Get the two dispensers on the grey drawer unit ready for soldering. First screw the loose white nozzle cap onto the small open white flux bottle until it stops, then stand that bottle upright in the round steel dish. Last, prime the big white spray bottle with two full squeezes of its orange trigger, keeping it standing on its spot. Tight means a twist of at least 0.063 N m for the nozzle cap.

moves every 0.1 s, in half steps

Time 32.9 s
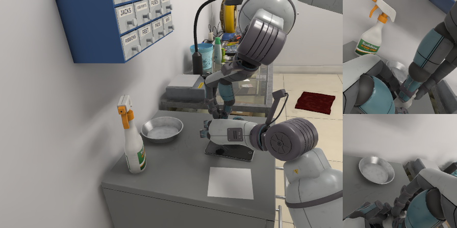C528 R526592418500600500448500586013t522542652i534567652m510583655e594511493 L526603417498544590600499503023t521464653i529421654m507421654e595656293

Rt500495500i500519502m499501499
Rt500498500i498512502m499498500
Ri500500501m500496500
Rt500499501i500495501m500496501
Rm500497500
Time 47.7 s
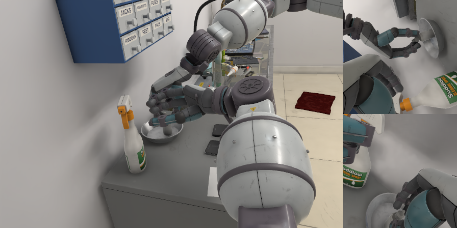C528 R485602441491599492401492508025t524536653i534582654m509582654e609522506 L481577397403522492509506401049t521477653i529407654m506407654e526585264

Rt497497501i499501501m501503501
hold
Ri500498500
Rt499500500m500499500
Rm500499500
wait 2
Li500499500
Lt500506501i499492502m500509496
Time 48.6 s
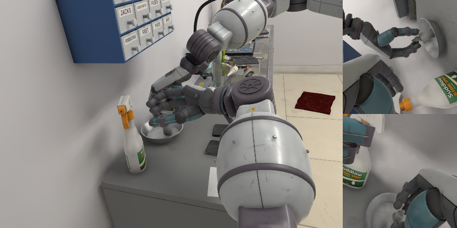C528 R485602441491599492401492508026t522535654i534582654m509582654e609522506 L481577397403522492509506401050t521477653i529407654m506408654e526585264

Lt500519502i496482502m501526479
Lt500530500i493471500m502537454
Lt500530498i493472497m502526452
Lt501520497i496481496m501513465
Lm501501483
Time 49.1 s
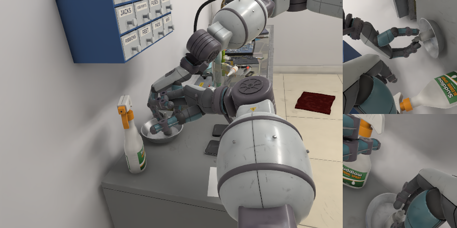C528 R485602441491599492401492508026t522535654i534582654m509582654e609522506 L481577397403522492509506401083t521512652i522372653m508445600e526585264

Lm500501490
Lt500501500
R500498500502500501500 L495502502t500497501i500503501
R503490499502500505500 L483508503500502500500t499493501i499507502
R504484497504500511500 L470514505t499490501i499510502
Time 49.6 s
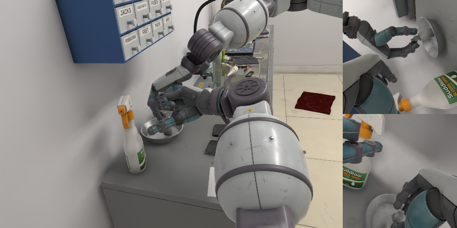C528 R485601441490599493401490508026t522535654i534582654m509582654e610522506 L480578398403522493509506401081t522511653i522373654m508446593e526585264

R505476498505500516500 L466516505500502500500t500489500i500510501
R511472496507500521500 L465514507500504500500t500490500i500510500
R521468495508500524500 L462510503t500490500i500510500
R535468488509500527500 L463506502t500495500i500503500
R551470483509500527500 L462504499t500498500i500499500e497490496
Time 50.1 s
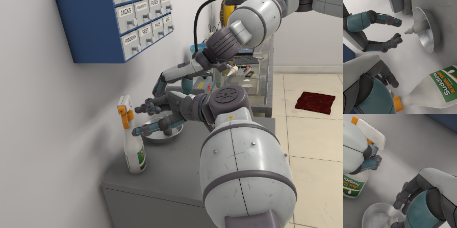C528 R490592439468595500405468506026t522535654i534582654m509582654e618524510 L469581399403522495507506400058t522495653i521388655m508446593e526585264

R561476481507500526500 L467500499t500497500i500501500
R557480480507500521500 L471498499t500494500i500506500
R549486482506500519500e533524514 L482500500t500490500i500510500
R539488486506498514500e528522512 L489500499t500495500i500510500
R529492492504498511500 L498498499t500496500i500503500
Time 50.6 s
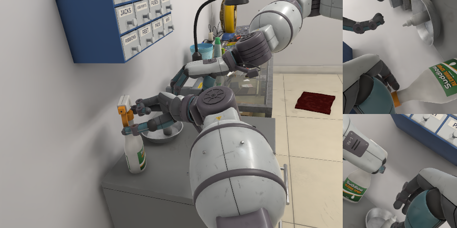C528 R501587435452588505412452504026t522535654i534582654m509582654e628531515 L464581398403522495507506400046t522488653i521396655m508446593e526583263

L502496501t500497500i500503500
R504500497 L500492500t500495500i501504500m500500499
L500494500t500501500i500500499m501500500
L500496500t500499500i500501500
Lm500500501
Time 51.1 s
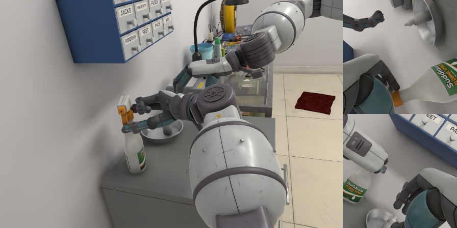C528 R503587434451587505413450503026t522535654i534582654m509582654e630532516 L464580399403522495507506400043t522485653i522399655m509446593e525583263

Lt500497500i500504500
Lt500494500i500507500
L499500502t499500500i500510500
L500500504502500501500t500501500i501511500
L500500504504500500500t500495500i500504500m500500499
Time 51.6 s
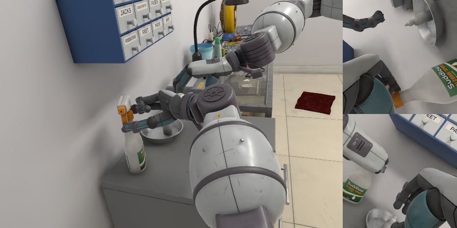C528 R503587434451587505413450503026t522535654i534582654m509582654e629532516 L464580399402521495507506400039t521486653i522406655m508446593e525583264

L500500504504500500500t501485499i501507499m500500496
L500500504t502477497i502512497
L500500504502500501500i502514497m500500496
L500500504t501481497i502518497m500500496
L499500502502500501500i502518497m500500496
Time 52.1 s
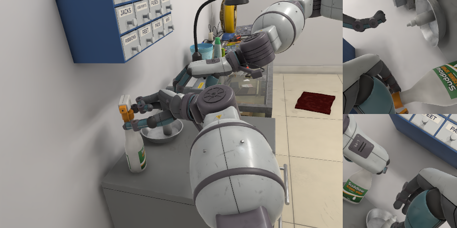C528 R503587434451587505413450503026t522535654i534582654m509582654e629532516 L464580400402521495507509401028t523475652i522409654m508445588e526584265

L500500500t499485498m500500496
Lt499484498i502517497m500500496
hold
Lm500500496
hold
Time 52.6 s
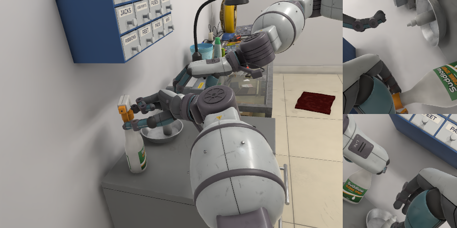C528 R503587434451587505413450503026t522535654i534582654m509582654e629532516 L464580400402521496507510401026t523475653i522411655m508445581e526585265

Lt500490498i501510498
Lt500498500i500502500m500500502
L499500497498500499500t500501500i500499500
L501500494496500498500
L501500494496500500500t501497499i500502499
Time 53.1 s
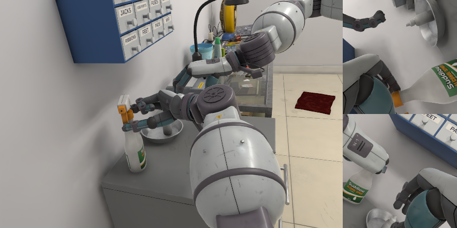C528 R503587434451587505413450503026t522535654i534582654m509582654e629532516 L464580400403522495507508401036t522481654i522405655m508445583e526584264

L501500494496500500500t501496499i500504499
L498502495t501498499i500502499
L495500497t500502500i500498500m500500504
L494500499t500504500i501496500m500500507
Li501496500m500500507
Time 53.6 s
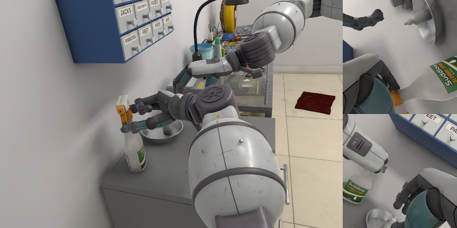C528 R503587434451587505413450503026t522535654i534582654m509582654e629532516 L463580399402522495507506400041t522484653i522400655m508446588e526583263

Lt500495500i501505500m500500506
Lt500486499i501514499m500500501
L499498502t500479498i501521498m500500496
L498498504502500501500m500500496
L500498504t500482497i502518497m500500496
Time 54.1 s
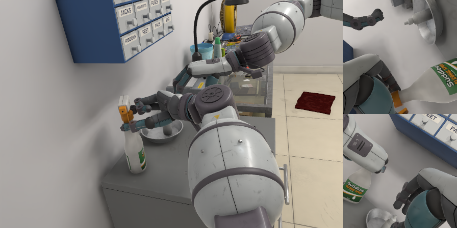C528 R503587434451587505413450503026t522535654i534582654m509582654e629532516 L463580399402521495507507400029t523476653i522408654m508446587e526583264

R500500500 L500498504504500500500t499483497i502517497m500500496
L500498504t499483497
L500498504i502516497m500500496
L500498504502502501500
Lt500484497i502516497m500500496
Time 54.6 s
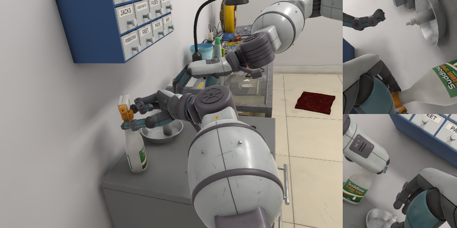C528 R503587434451587505413450503026t522535654i534582654m509582654e629532515 L463580400402522496506509401026t522474653i522410654m509445582e526585264

hold
hold
Lm500499499
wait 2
L503498499
hold
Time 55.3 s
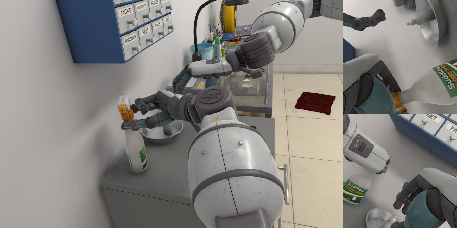C528 R503587434451587505413450503026t522535654i534582654m509582654e629532515 L463580400402521496506509401026t522474653i522410654m508445579e526585264

hold
hold
Lt500490498i501509498
L501498498t500498500i500502500
L500498496498498499500t500501500i500499500
L501500494496498500500
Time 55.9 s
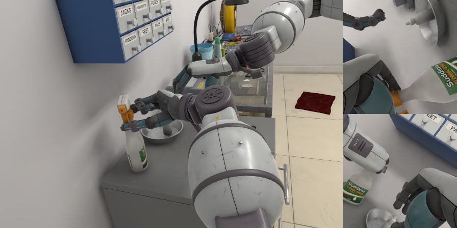C528 R503587434451587505413450503026t522535654i534582654m509582654e629532516 L463580400402522495507508401035t522480653i522405655m508445579e526584264

L501500494496500500500t500497499i500502499
L501502494t501496500
L500506496498500499500t501498500i500502500
L501510498t500502500i500498500m500501506
L500512500t500506499i500493500m500500507
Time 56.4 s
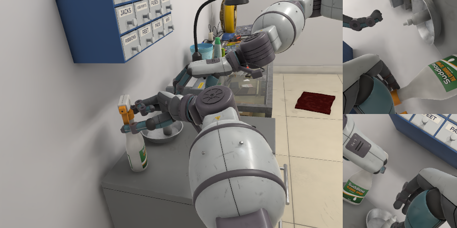C528 R503587434451587505413450503026t522535654i534582654m509582654e629532515 L463581399402521495506506400038t522482653i521401655m509445582e526584263

L498510499t499512500i500489500m500500507e499498497
L498504499i500487500m500500507
L503500499i500493500m500501506
L515500501t500502500i500499500m500501505
L528500503m500500503
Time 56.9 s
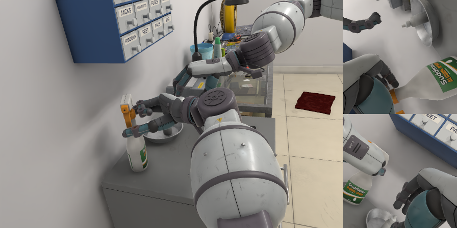C528 R503587434451587505413450503026t522535654i534582654m509582654e629532516 L465582398402522495506506400055t521493653i521390655m508446592e526584263

L547500504i500502500
L561500504
L572496505e499508506
L576494505
L570492504
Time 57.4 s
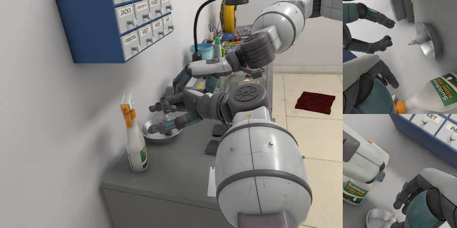C528 R503587434451587505413450503026t522535654i534582654m509582654e629532516 L482581399402521496506506400054t521493653i521391655m508446593e526587264

L561492504
L547494504
L535496502
L519498503e497498505
L506500501
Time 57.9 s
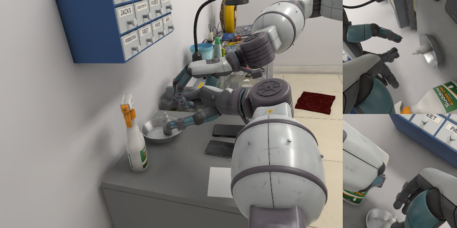C528 R503587434451587505413450503026t522535654i534582654m509582654e629532516 L492580400402521495506506400054t521493653i521391655m508446593e526589267

hold
hold
hold
hold
L498500499
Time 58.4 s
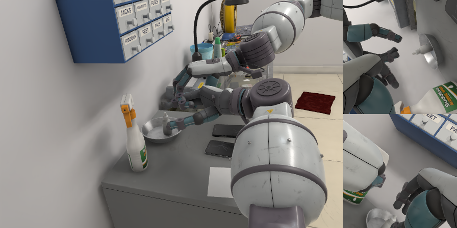C528 R503587434451587505413450503026t522535654i534582654m509582654e629532516 L492580400402522495506506400054t521493653i521391655m508446593e526588267

hold
hold
hold
hold
hold
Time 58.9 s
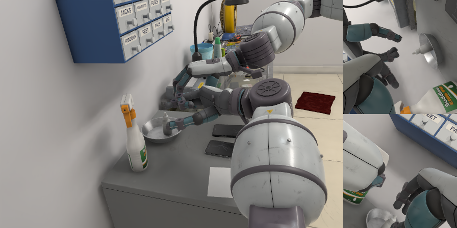C528 R503587434451587505413450503026t522535654i534582654m509582654e629532516 L492580400402521495506506400054t521493653i521391655m508446593e526588267

hold
hold
hold
hold
hold
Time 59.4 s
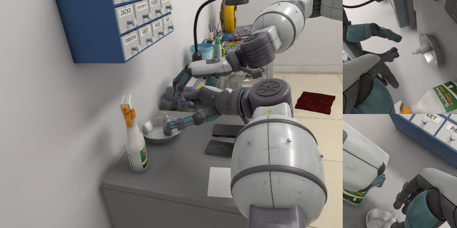C528 R503587434451587505413450503026t522535654i534582654m509582654e629532516 L492580400402521495506506400054t521493653i521391655m508446593e526588267

hold
hold
hold
hold
hold
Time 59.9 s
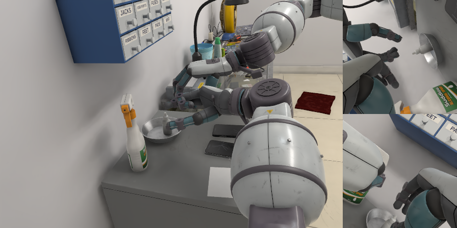C528 R503587434451587505413450503026t522535654i534582654m509582654e629532516 L492580400402521495506506400054t521493653i521391655m508446593e526588267

done
